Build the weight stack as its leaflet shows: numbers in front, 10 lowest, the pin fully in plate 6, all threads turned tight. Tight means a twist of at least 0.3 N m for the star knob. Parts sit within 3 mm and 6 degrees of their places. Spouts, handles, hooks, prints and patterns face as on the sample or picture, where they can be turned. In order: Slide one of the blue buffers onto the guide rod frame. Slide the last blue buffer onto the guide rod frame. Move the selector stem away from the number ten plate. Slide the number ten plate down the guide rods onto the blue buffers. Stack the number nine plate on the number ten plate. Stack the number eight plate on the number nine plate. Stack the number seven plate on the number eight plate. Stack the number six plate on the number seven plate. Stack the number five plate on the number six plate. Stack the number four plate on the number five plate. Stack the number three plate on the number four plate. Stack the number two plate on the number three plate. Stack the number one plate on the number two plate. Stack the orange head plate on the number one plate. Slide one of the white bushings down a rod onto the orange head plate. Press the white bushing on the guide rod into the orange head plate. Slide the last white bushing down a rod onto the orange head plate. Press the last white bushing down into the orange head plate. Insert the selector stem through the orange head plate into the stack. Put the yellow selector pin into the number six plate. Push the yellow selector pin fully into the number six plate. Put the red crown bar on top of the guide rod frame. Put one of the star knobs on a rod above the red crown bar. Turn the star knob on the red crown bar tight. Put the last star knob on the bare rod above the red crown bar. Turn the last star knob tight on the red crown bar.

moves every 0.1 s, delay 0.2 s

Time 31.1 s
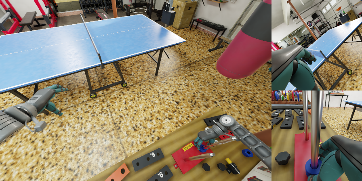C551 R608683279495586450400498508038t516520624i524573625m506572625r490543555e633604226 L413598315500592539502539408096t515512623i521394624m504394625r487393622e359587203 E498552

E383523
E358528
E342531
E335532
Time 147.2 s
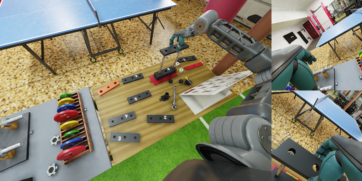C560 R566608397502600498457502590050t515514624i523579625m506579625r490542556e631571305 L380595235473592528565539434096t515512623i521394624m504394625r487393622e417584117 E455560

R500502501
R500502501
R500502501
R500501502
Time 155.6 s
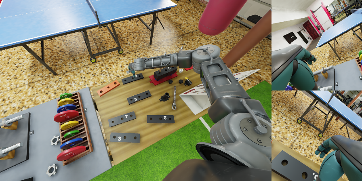C560 R494668392500600500464500593077t515501625i524593626m507593626r490540566e578578337 L380596235473592528565539434096t515512623i521394624m504394625r487393622e417585117 E455560

hold
hold
R500513500500501500500
R500525500t500509501i500496501m500495500r500500499
R500531499t500504500i500496500m500496500r500500501
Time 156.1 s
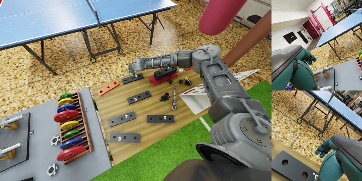C560 R493668391500600500464500593077t515501625i524593626m507593625r490540566e578578337 L380596235473592528565539434096t515512623i521394624m504394625r487393622e417585117 E455560

R500528500r500500501
R500524500r500500501
R500519500t501513500i499495500m500492499r500500498
R500512500t500499500i500501500m500499500r500500499
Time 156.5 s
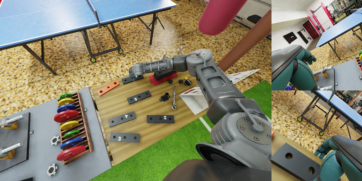C560 R494680391500600500464500593069t515505625i524589626m507589626r490540567e574583336 L380596235473592528565539434096t515512623i521394624m504394625r487393622e417585117 E455560

R500507500t500497500i500501500m500501500
Rt500493499
hold
Rm500502500
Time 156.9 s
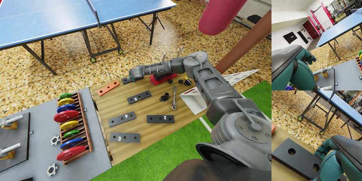C560 R494684391500600500464500593065t515507625i524589626m507587625r490540566e572586336 L380596235473592528565539434096t515512623i521394624m504394625r487393622e417584117 E455560

Rt500506500i500496500m500495500
hold
Rt500506500i500496500
Rt500505500i500496500m500495500
Rt500504500i500496500m500495500
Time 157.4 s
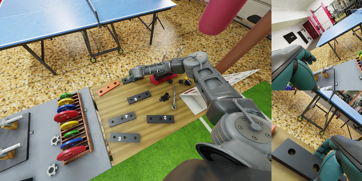C560 R493684391500600500464500593062t515509624i524586626m507585625r490540566e572586336 L380596235473592528565539434096t515512623i521394624m504394625r487393622e417585117 E455560

Rt500499500i500496500m500495500
Rt500499500i500495500m500495500
Ri500495500m500501500
Ri500495500m500501500
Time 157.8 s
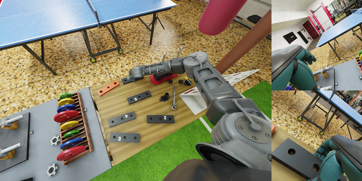C560 R494684391500600500464500593055t515510624i524581626m507579625r490540566e572586336 L380596235473592528565539434096t515512623i521394624m504394625r487393622e417585117 E455560

Rt500508500m500496499
Rt501525496i499489498m499487497r500500498
Rt503540490i498480496m499480494r500500497
Rt504544487i498477495m499478493
Rt504544486i498476494m499477493r500500497
Rt504544486r500500497
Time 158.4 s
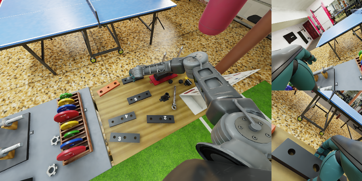C560 R493684391500600500464500593050t515513624i523578625m506578625r490540564e572586336 L380596235473592528565539434096t515512623i521394624m504394625r487393622e417585117 E455560

Ri498476494
Rr500501497
R501494500e500494502
R501482500
